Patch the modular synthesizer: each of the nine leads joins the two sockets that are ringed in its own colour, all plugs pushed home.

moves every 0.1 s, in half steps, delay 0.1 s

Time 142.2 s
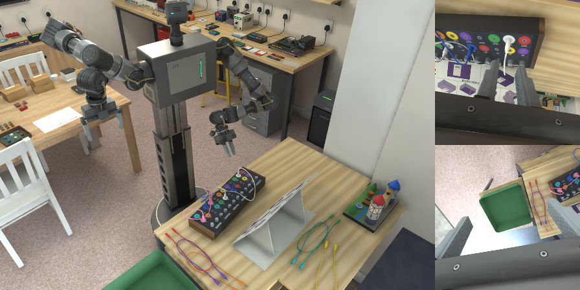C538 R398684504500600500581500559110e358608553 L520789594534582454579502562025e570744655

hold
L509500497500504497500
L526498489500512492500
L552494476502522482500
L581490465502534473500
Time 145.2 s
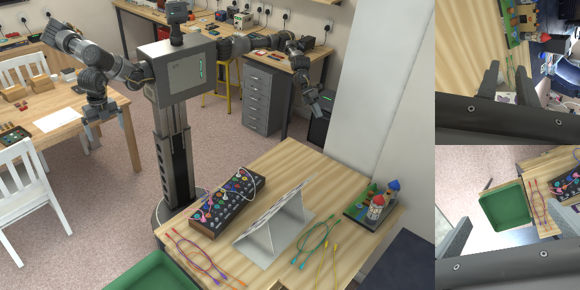C538 R401684503500600500580500561110e361608550 L633741614543570443513433427025e596679716

L503502503 B502500527
R503500500 B503500533
B504500539
B504500545
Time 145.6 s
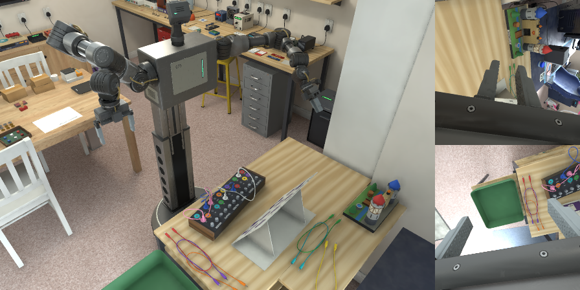C538 R415684498500600500574500567110e373608541 L637741631548570447519433428025e590679730

R503498500 B504500550
L501500501 B505500555
B505500559
R501500501 B505500563
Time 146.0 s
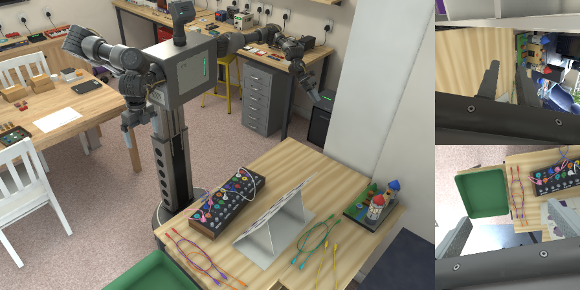C538 R442684494500600500562500578110e394608529 L640741660555570456531433432025e577679751

B506500568
B507500572
L499500501 B507501575
B507501578
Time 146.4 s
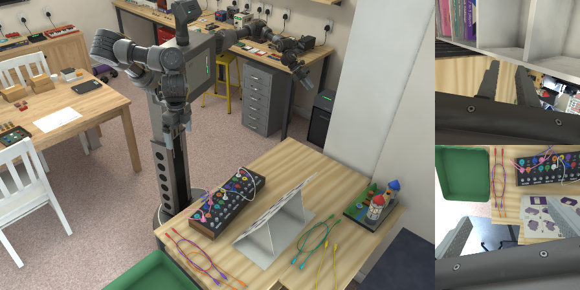C538 R477684495500600500545500590110e424608519 L636741698563570468544433440025e555679775

L500500503 B507501580
R500498503 B507501580
B507501582
B508501585
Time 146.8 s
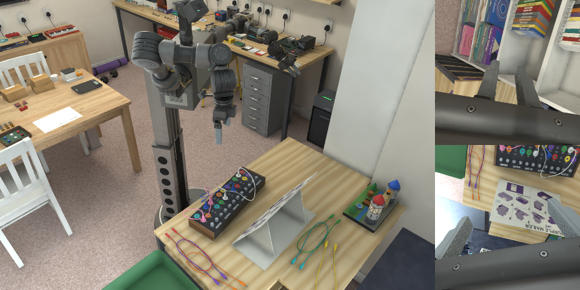C538 R518684505500600500521500598110e460608515 L622741741569570484557433453025e524679796

B508501584
B508501584
B507501585
B507501583
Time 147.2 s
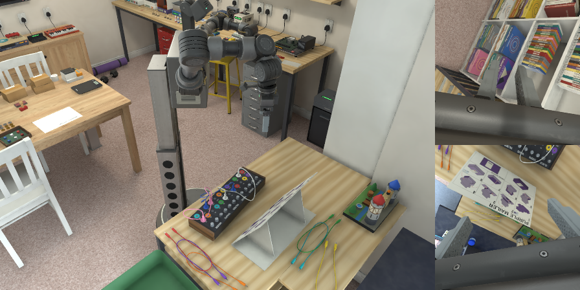C538 R556684526500600500496500600110e498608521 L597741781571570503568433469025e488679809

B507501583
B507501580
B507501578
B507501575
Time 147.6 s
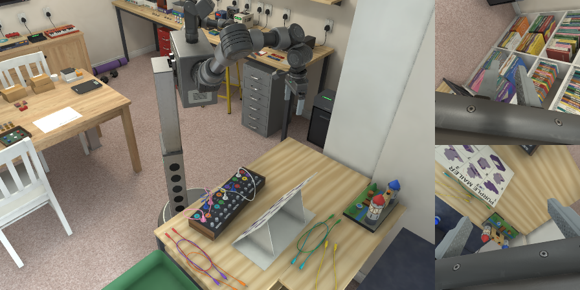C538 R587684555500600500471500596110e531608536 L562741812568570520573433487025e450679812

B506501571
B506501568
B506501564
B505501561
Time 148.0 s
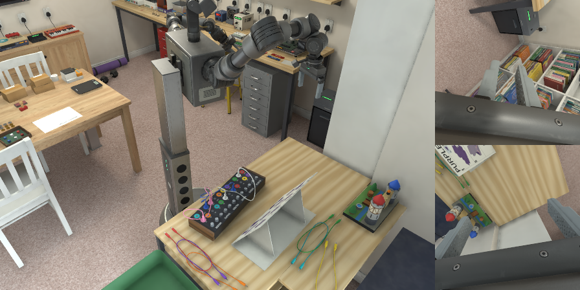C538 R607684585500600500451500587110e556608554 L528741831562570534574433503025e420679807

L501500499 B504501555
R500500497 B504501551
B504501546
R500500497 B504501539
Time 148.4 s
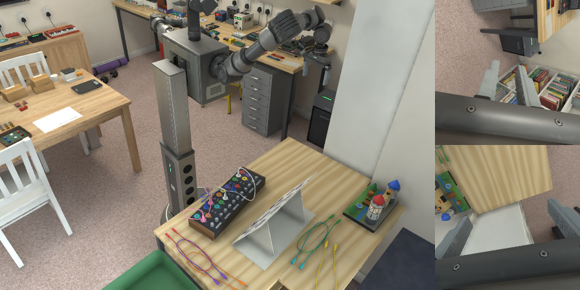C538 R618684611500600500437500578110e572608571 L499741841556570544573433515025e397679800

B503501534
B502501528
L501498499 B501501522
R499500496 L501498499 B501501516
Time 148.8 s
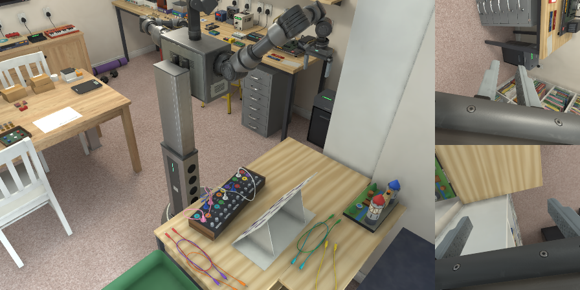C538 R622684628500600500430500571110e579608581 L480741844551570550571433522025e385679794

L504498499 B501501511
hold
hold
hold
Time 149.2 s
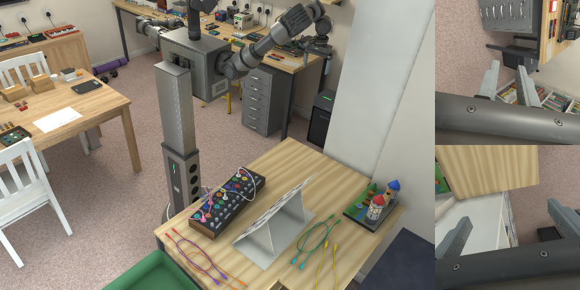C538 R623684631500600500428500570110e581608583 L477741845550570551570433524025e383680793

hold
R499500499
hold
hold
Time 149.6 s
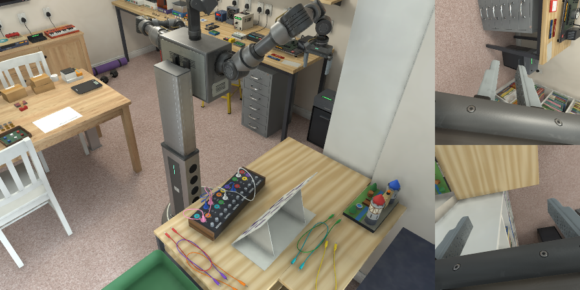C538 R622684631500600500428500570110e581608583 L477741844550570551570433524025e383680793

hold
R501516496500500500460 B500500500
R504534490500500500460
R511552475503502500460e509520477
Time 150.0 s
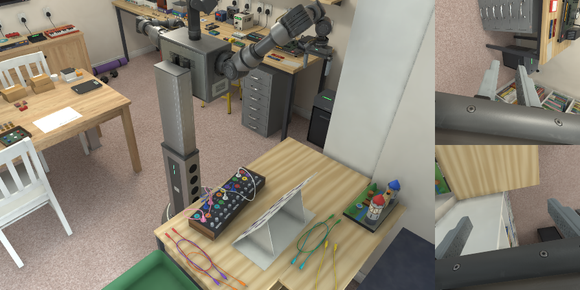C538 R623688630500600500428500570102e582610582 L477741845550570551570433524025e383680793

R523562455507504501460e507530462
R539568431511508503460e512552444
R554568413514510503460
R564562400517512503460
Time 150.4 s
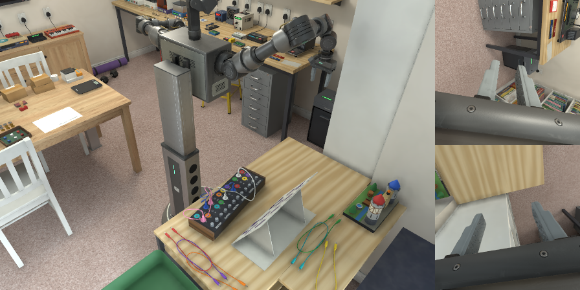C538 R630701617498600507432494573053e585620571 L477741845550570551570433524025e383680793

R564556394517514503463
R560550390513514502500
R553548386510512501500
R540546381506510500500
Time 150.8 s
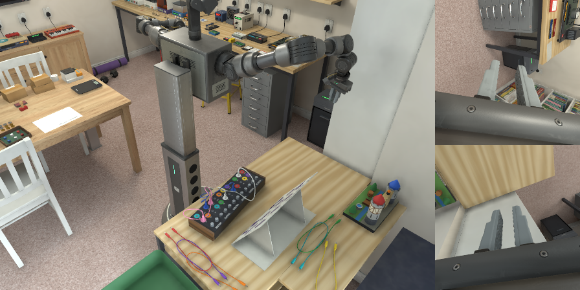C538 R643712595497598519439483578016e586633562 L478741844550570551570433524025e383679793

R531548377503510500500
R521550373500508500500
R512552370499506501500
R501550370494502503500
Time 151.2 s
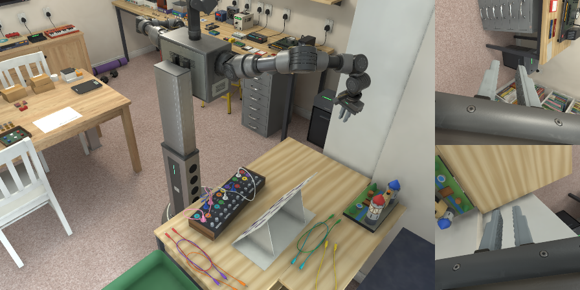C538 R648723569497598521444481580016e587640558 L477741844550570551570433524025e383679793

R490552373491500503500
R478552373487496504500
R468552374484492504500
R460554374480486506500
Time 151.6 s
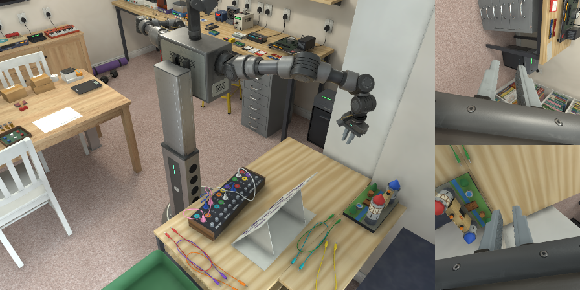C538 R644735542494599513442486580016e590647558 L477741845550570551570433524025e383679793

R456558375479482507500
R453564381474476508500
R454574388473468510500
R460592405470460510500
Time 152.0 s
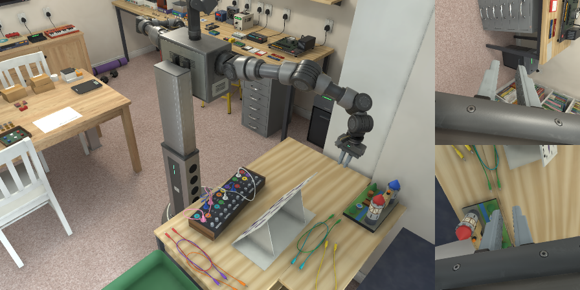C538 R635749518487599496429494571016e592657556 L477741844550570551570433524025e383679793

R469608426467454513500
R488624456469450511500
R503630480470450510500
R513626493477460508500
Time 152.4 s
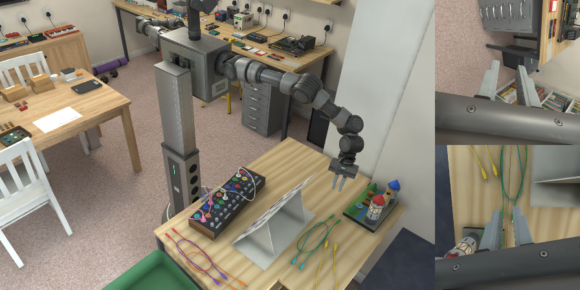C538 R631773507485594470410500543016e595674556 L477741844550570551570433524025e383679793

R513614499483472506500
R506596500491486503500
R503576500
R500556500
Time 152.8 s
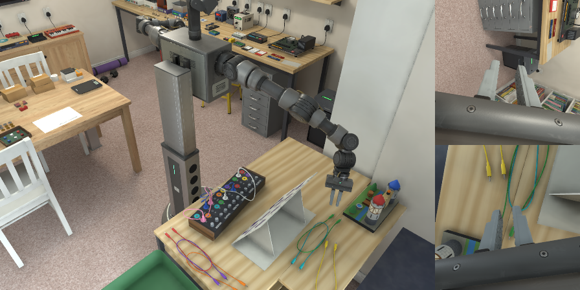C538 R632794507487592462405500532016e596700562 L478741844550570551571433524025e383679793

R501538501e510574552
R504518501e510542535
hold
hold
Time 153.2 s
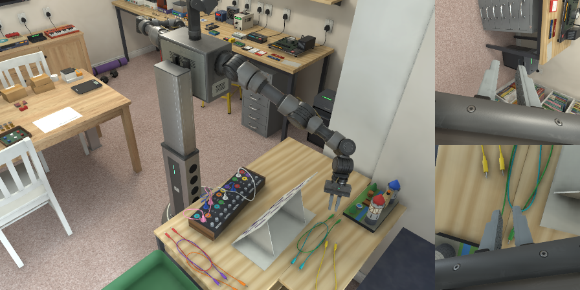C538 R633799507487591462405500532016e597710570 L478741845550570551571433524025e383679793

hold
hold
R500504500 L500504500
R500518500e500518500 L500518500e500518500
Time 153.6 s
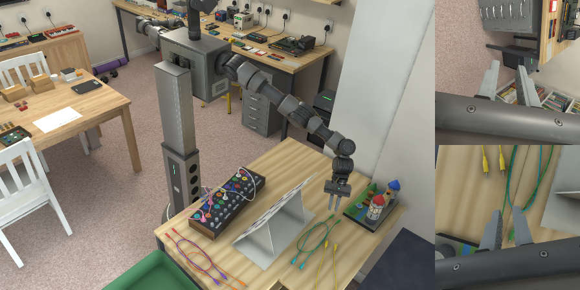C538 R633799507487591462405500532016e597710570 L477741844550570551570433524025e383680793

R500534500e500534500 L500534500e500536500
R500548500e500548503 L500548500e500546500
R503550500e500550506 L500550500e501544501
R500548500e500548503 L500546500e500542500
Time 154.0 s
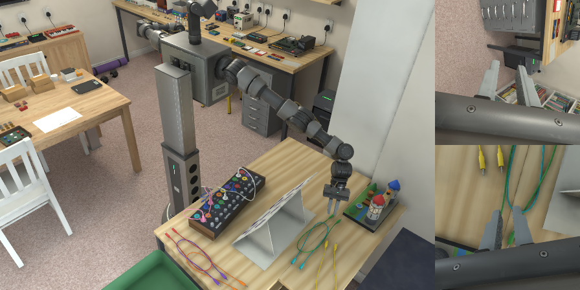C538 R633810507487591462405500532016e597719570 L477751844550571551571433524025e383688793

R500544500e500546500 L500544500e500544500
R499540499e501542499 L500540500e500544500
R500530500e501532493 L500532500e500540500
R500514500
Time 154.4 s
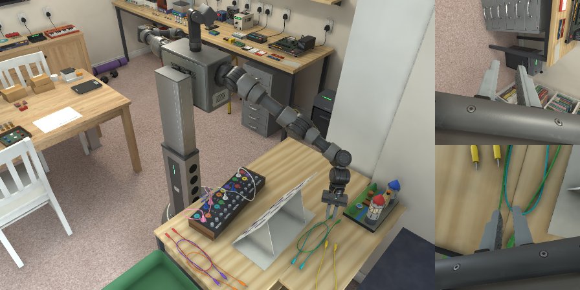C538 R633817507487591462405500532016e597728570 L478758844550570551571433524025e384697793

R500502500
hold
hold
hold
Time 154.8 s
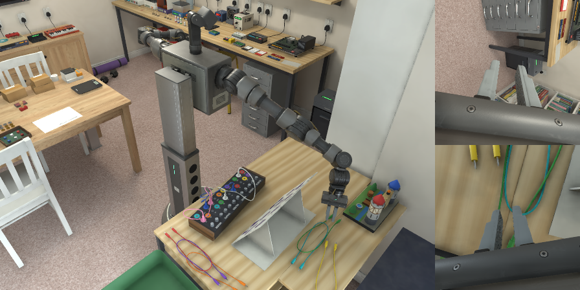C538 R633817507487591462405500532016e597728570 L478759844550570551570433524025e383697793

hold
R497510497500498500500
R494520497
R492528497
R492532494
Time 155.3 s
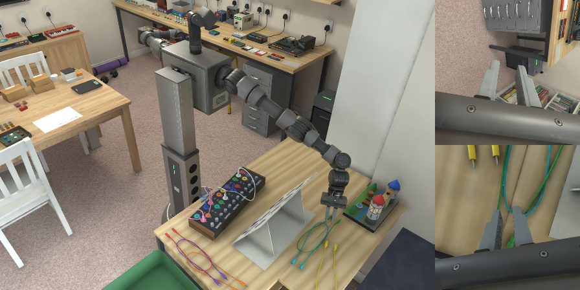C538 R632820507488591461405500531016e596731570 L478759844550570551570433524025e384697793

R494532494
R497526497
R500522500
R500518500499500501484
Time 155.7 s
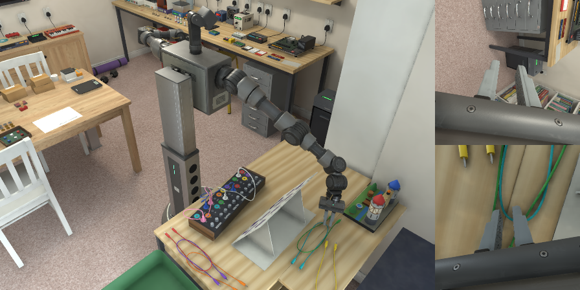C538 R631826506488591461405500531016e594736572 L478759844550570551571433524025e384697793

hold
R500504500
hold
hold
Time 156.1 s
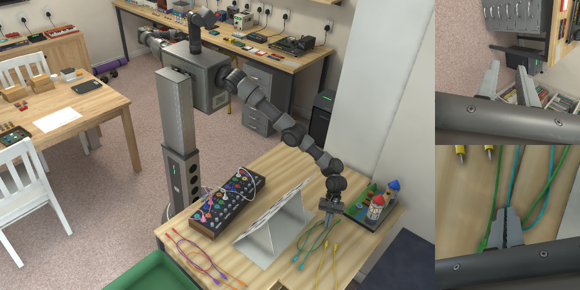C538 R631827506487591461405500531002e593738572 L478759845550570551570433524025e383697793

hold
R500492500e510470487
R499476501
R503452503
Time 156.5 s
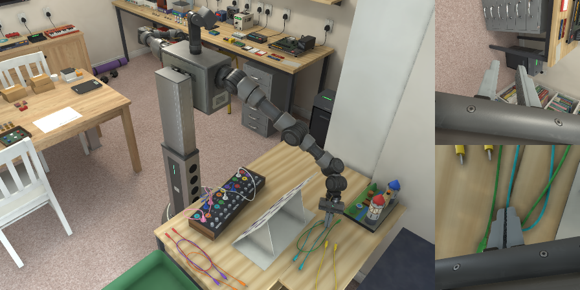C538 R631824506487591461405500531002e595732570 L478759844550570551571433524025e384697793

R504434507
R506418509
R504414510
R506412509
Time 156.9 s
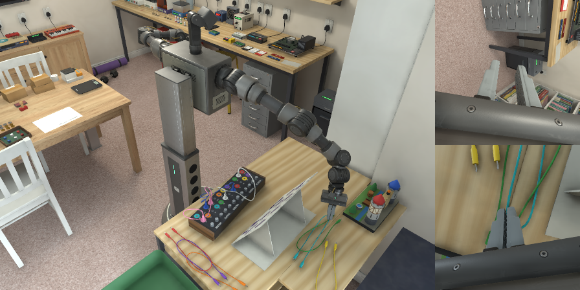C538 R632810507487591460405500531002e597710561 L478759844550570551570433524025e384697793

R508412509501500499500
R510410507499500496500
R510408507493500493500
R511404509487500487500
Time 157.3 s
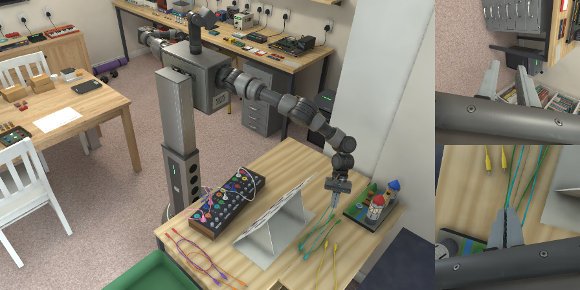C538 R634791509490591459405504530002e593693555 L478759844550570551571433524025e384697793

R513404510487500484500
R513404510486500483500
R514402511486500483500
R513402513483500483500
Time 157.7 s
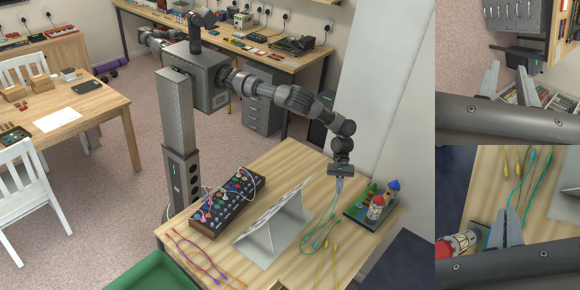C538 R637768512503586448406520529002e586676550 L478759844550570551570433524025e384697793

R511404517482500481500
R508406520482500479500
R507408521482500479500
R506418520485502482500e482448507
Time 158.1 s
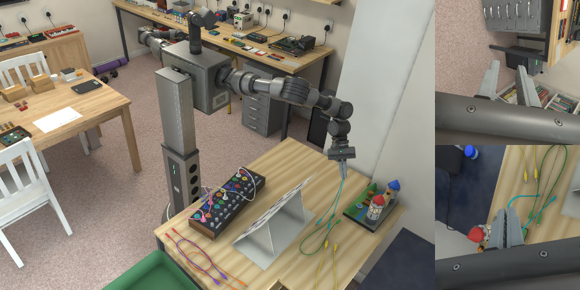C538 R639750515514578439410536525002e579664548 L478759844550570551570433524025e384697793

R503436517486502486500e491448517
R504454513489500489500e500458520
R503470509493500493500e498470516
R501484504e500484508
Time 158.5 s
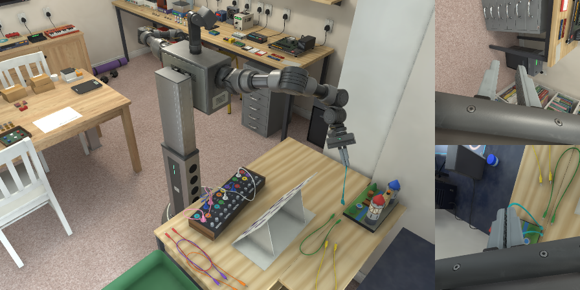C538 R640739518520571433414545523002e578656552 L478759845550570551571433524025e384697793

hold
hold
hold
hold
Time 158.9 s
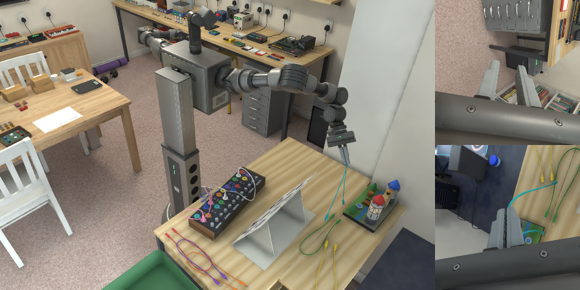C538 R640739518520571433414545523002e578655552 L478759844550570551570433524025e384697793

hold
hold
R500500500
hold
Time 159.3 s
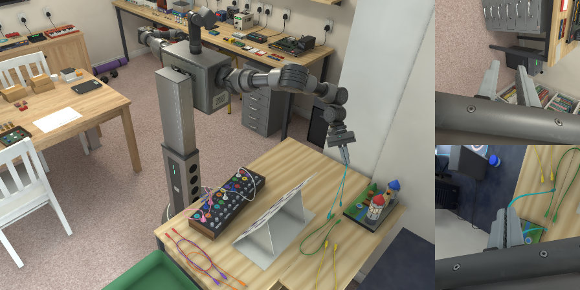C538 R640739518520571433414545523002e578655552 L478759844550570551570433524025e384697793

hold
hold
hold
hold
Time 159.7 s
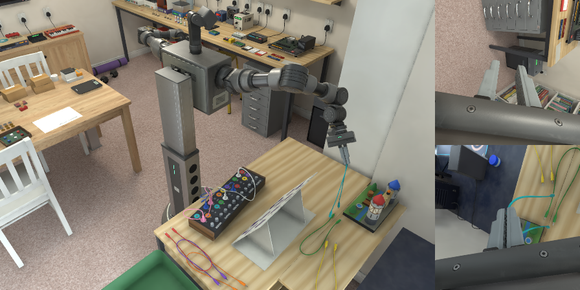C538 R640739518520571433414545523002e578655552 L478759844550570551570433524025e384697793

hold
hold
hold
hold
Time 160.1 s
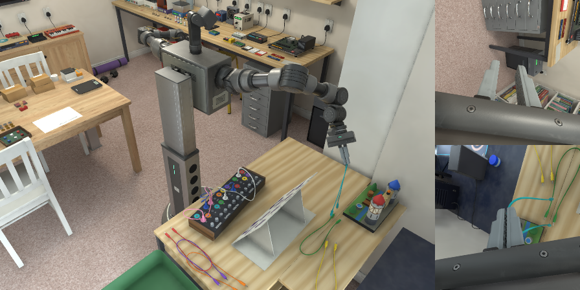C538 R640739518520571433414545523002e578655552 L478759844550570551570433524025e384697793

hold
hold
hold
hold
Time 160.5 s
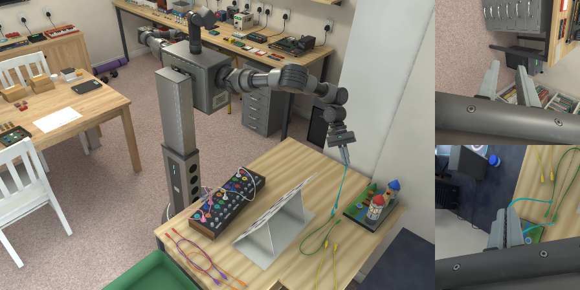C538 R640739518520571433414545523002e578655552 L478759844550570551570433524025e384697793

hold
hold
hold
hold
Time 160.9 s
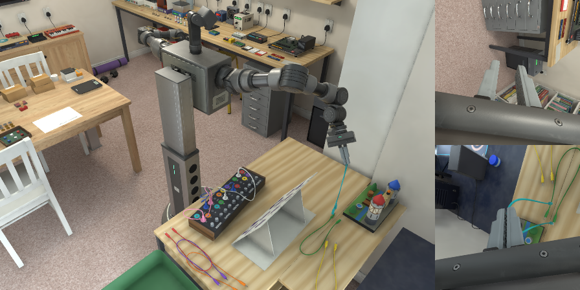C538 R640739518520571433414545523002e578655552 L478759844550570551570433524025e384697793

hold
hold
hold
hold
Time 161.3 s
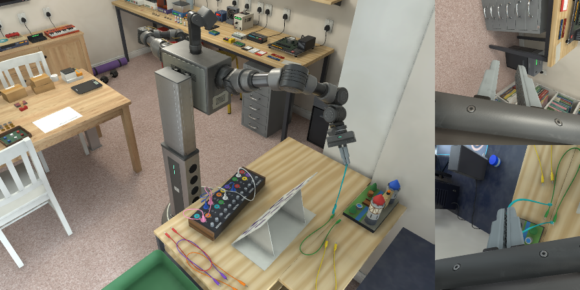C538 R640739518520571433414545523002e578655552 L478759844550570551570433524025e384697793

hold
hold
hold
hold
